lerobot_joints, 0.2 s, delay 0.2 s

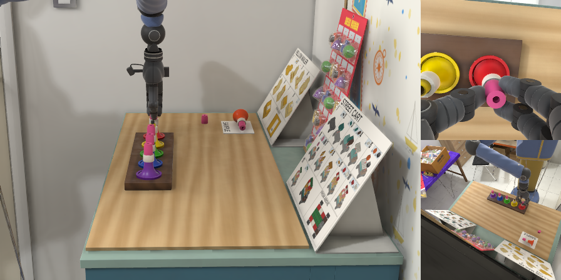R joints 101 25 -112 111 -66 2 98, 679 -18 122, 1 8 -100, 22 97 8, 9, tips 0 -16 175, 15 18 177, -15 14 177. Torso joints 774. Base. Camera 315 -2031 695, 25 92 -31, 96 -26 1
{"j1.pos": 100.8, "j2.pos": 24.6, "j3.pos": -112.0, "j4.pos": 111.5, "j5.pos": -66.0, "j6.pos": 2.4, "j7.pos": 98.2, "grip.pos": 6, "thumb_x.pos": 0.0, "thumb_y.pos": -15.5, "thumb_z.pos": 175.4, "index_x.pos": 15.2, "index_y.pos": 18.2, "index_z.pos": 176.9, "middle_x.pos": -15.2, "middle_y.pos": 14.2, "middle_z.pos": 176.8, "t1.pos": 773.5, "forward.pos": 0.0, "left.pos": 0.0, "turn_left.pos": 0.0}

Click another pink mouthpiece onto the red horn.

{"j1.pos": 100.9, "j2.pos": 24.7, "j3.pos": -111.9, "j4.pos": 111.5, "j5.pos": -66.0, "j6.pos": 2.5, "j7.pos": 98.2, "grip.pos": 10, "thumb_x.pos": 0.0, "thumb_y.pos": -19.1, "thumb_z.pos": 175.4, "index_x.pos": 15.2, "index_y.pos": 21.6, "index_z.pos": 176.9, "middle_x.pos": -15.2, "middle_y.pos": 17.5, "middle_z.pos": 176.9, "t1.pos": 773.6, "forward.pos": 0.0, "left.pos": 0.0, "turn_left.pos": 0.0}
